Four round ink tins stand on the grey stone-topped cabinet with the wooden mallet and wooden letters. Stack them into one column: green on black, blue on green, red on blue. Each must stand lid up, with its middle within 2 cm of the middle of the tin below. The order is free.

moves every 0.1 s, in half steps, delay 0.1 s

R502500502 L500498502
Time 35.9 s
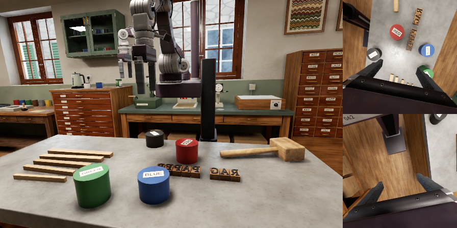C512 R425502555500600500479500402110e484422575 L480514409500600500479500402110e493418465

L494506494498504500500
R500498502 L485518479496512498500
L476530465494520496500
L466540450490526494500
L461546444488532493500
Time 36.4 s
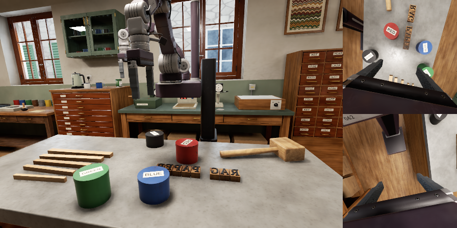C512 R425501555500600500479500402110e484422575 L475520402503600496467497406110e489422459

L461546442488534491500
L463544444486534491500
L465542446486536491500
L466540448486536491500
L466540448486536491500
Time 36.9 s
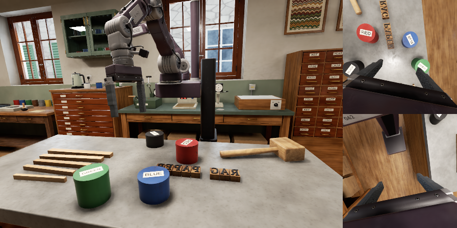C512 R424501555500600500479500402110e484422575 L465533387509598485438493422110e481433448

L466540448488536491500
L466540448488536491500
L464540448486534491500
L466540450486534489500
L466540448488536489500
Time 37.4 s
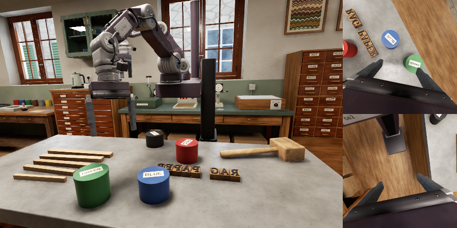C512 R424501555500600500479500402110e484422575 L456544373511596473416494446110e473445441

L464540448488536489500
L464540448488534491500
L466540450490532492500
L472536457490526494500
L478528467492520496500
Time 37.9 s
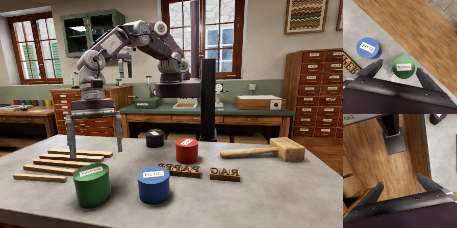C512 R424501555500600500479500402110e484422575 L447555360510592463404499472110e468462435

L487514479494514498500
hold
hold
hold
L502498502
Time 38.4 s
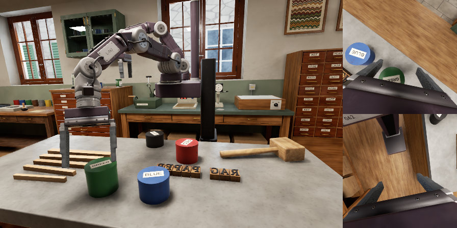C512 R424501555500600500479500402110e484422575 L446557357509591460402500478110e467465434

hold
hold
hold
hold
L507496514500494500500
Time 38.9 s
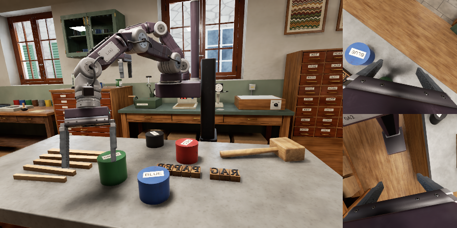C512 R424502555500600500479500402110e484422575 L445557357509591460402500478110e467466434

L511496529500486500500
L514496541502480500500
L518498547502476500500
L522500551500472500500
L523500553500468500500
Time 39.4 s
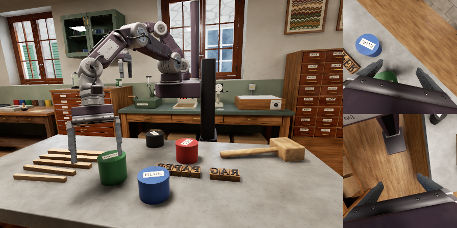C512 R424501555500600500479500402110e484422575 L449557367515592463408499460110e466458437

L521500553500470500500
L520502549500476498500
L518502541500480498500
L515502531500486498500
L509500518
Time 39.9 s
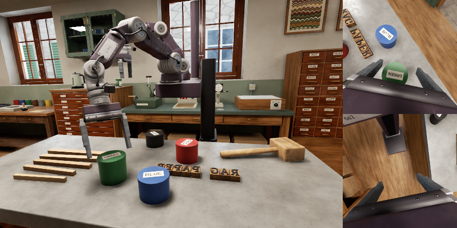C512 R424501555500600500479500402110e484422575 L453558378523591466418499442110e464454441

L506500508502498500500
hold
hold
hold
hold
hold
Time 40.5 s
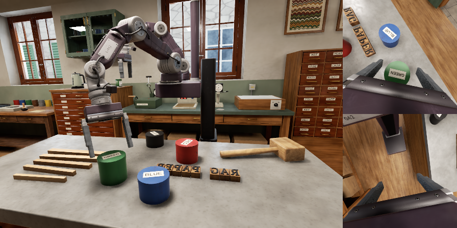C512 R424501555500600500479500402110e484422575 L454558378524591467419500441110e464453441

L502496504
hold
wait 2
L502518506
L500540508
L498554510
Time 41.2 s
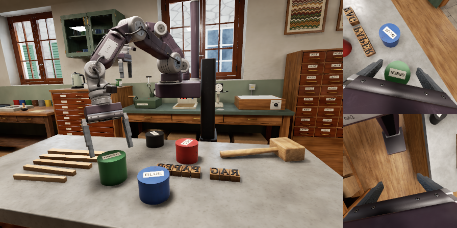C512 R424501555500600500479500402110e484422575 L454561379524592467419500441110e463456440

L496558508
L498554508
L498546508
L500534508
L500524506
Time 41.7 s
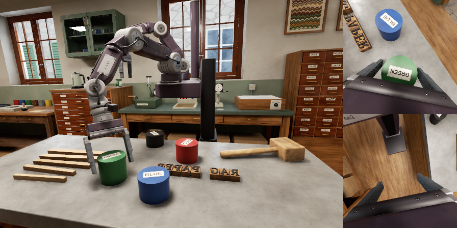C512 R424502555500600500479500402110e484422575 L452575381524591467419500441110e460465438

L500512504
hold
hold
hold
L502498502500500500460
L502498502500500500460
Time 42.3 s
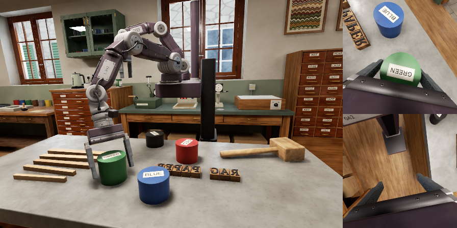C512 R424501555500600500479500402110e484422575 L452578381524591467419500441110e460467438

L502498502500500500460
L502498502500500500490
L502488502500500500490
L504470502500500500490
L505446512498496500500
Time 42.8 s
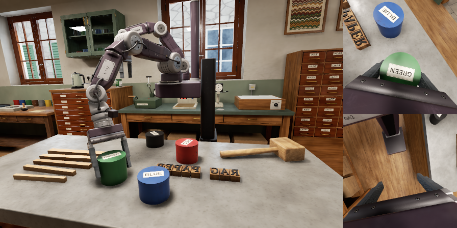C512 R424502555500600500479500402110e484422575 L452577381524592468419500441092e460465438

L512430533498490500500
L521424559500482500500
L532430584502474500500
L539444600502470498500
L543460606500466498500
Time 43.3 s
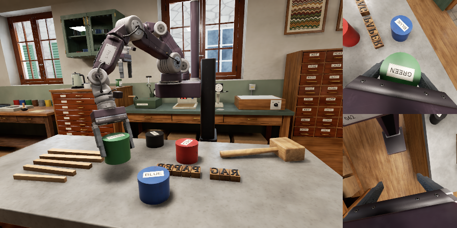C512 R424501555500600500479500402110e484422575 L456561394528591470428499431092e462446447

L547472608500464498500
L549478610502462500500
L551484613502462500500
L553490613502462498500
L553494613502464498500
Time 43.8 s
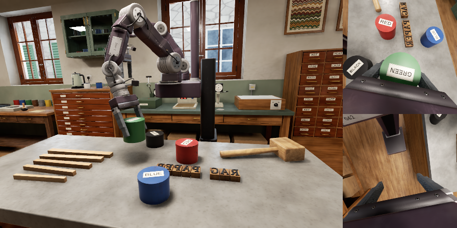C512 R424502555500600500479500402110e484422575 L467555422536591480454499411092e463435457

L551498613502464500500
L549500608502468500500
L547502598502474498500
L540502582502480498500
L531502564502484500500
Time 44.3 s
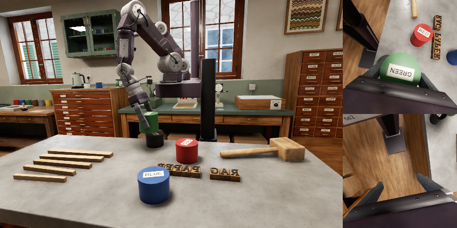C512 R424501555500600500479500402110e484422575 L479556449540591491479499402092e462431464

L520502541502490500500
hold
L504498506
hold
hold
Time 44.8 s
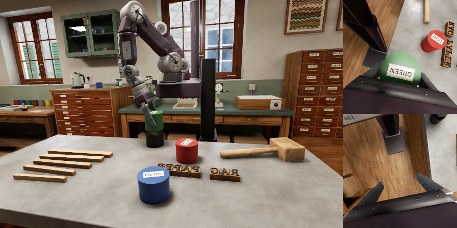C512 R424502555500600500479500402110e484422575 L482557456540591494485500401092e461431465

hold
hold
L504496502
L504496502
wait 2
L502508502
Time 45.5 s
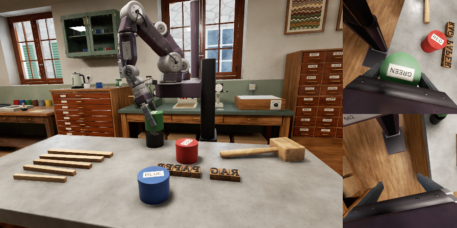C512 R424501555500600500479500402110e484422575 L482557456540591494485500401092e461431465

L502518500
L502520500
L500516502
L502512504
L502506502
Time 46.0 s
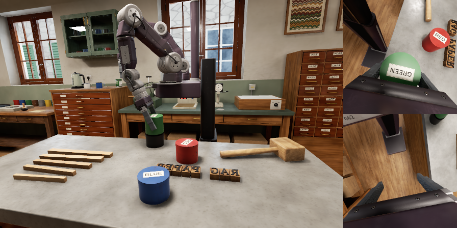C512 R424502555500600500479500402110e484422575 L482562456541591494485500401092e457436462

hold
L502498502
hold
hold
L504500502500500500518
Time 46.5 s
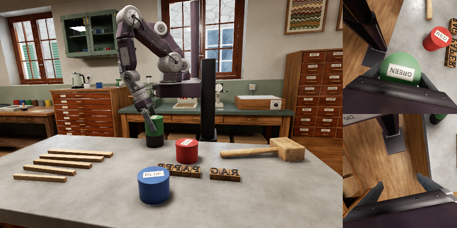C512 R424502555500600500479500402110e484422575 L482563456540591494485500401092e457437462

hold
hold
hold
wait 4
L500498500
hold
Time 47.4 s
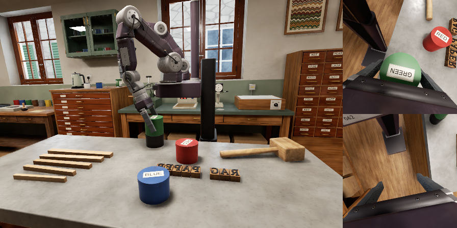C512 R424502555500600500479500402110e484422575 L482563456540591494485500401110e457437461

hold
hold
L504474502
L506448500498498500500
L510420498
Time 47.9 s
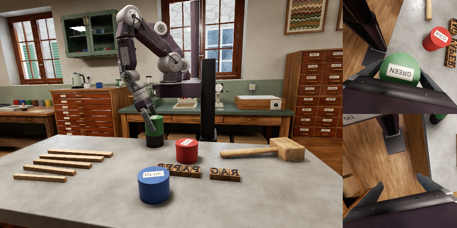C512 R424502555500600500479500402110e484422575 L482560455540591494485500401110e460432464

L514404493500496500500
L523404471502490500500
L529422445502486500500
L528460417502488500500
L521498397500494500500
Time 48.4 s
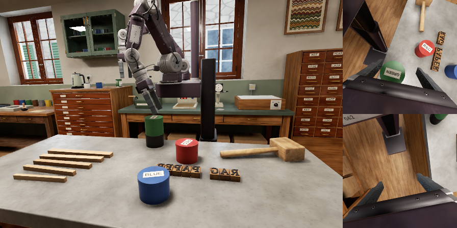C512 R425501555500600500479500402110e484422575 L487538447539592497492500400110e480419470

L513524387500500500500
L507534386498508500500
L505536388496514500500
L503536390496518500500
L503536388496522500500
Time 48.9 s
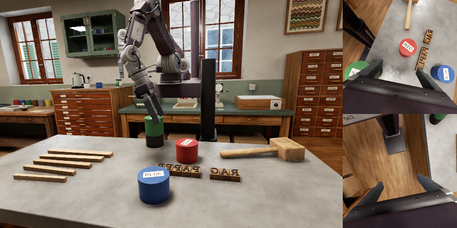C512 R424502554500600500479500402110e484422575 L489546418538593497488501401110e479431451

L501538386496524500500
L499536386496526500500
L500536384496526500500
L502534384496526500500
L501532386496526498500
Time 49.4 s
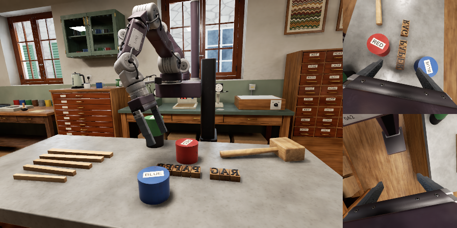C512 R424501555500600500479500402110e484422575 L490555388536593489468501405110e480448436

L501528392494524498500
L503526400494522498500
L504520420496518498500
L503514444496512498500
L501506470
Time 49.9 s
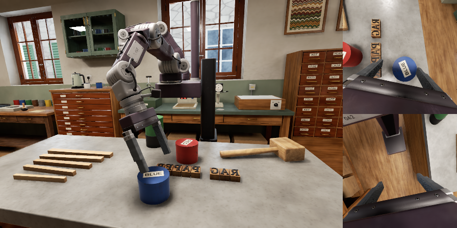C512 R425501555500600500479500402110e484422575 L490562363535592482451501413110e481467428

hold
R502500504
hold
hold
L502516500500502500500
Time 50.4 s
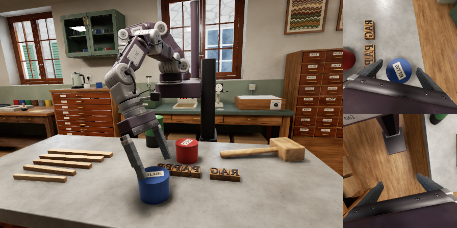C512 R425502555500600500479500402110e484422575 L490563361535591480450500413110e481468428

L502536500
L500550500
L500552502
L500548504
L502540504
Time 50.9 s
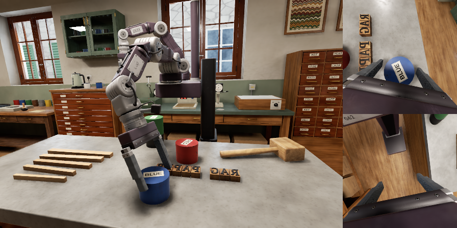C512 R425502555500600500479500402110e484422575 L490574360535591480449501414110e481478426

L500530502
L500522502
L500512502
L502502502
hold
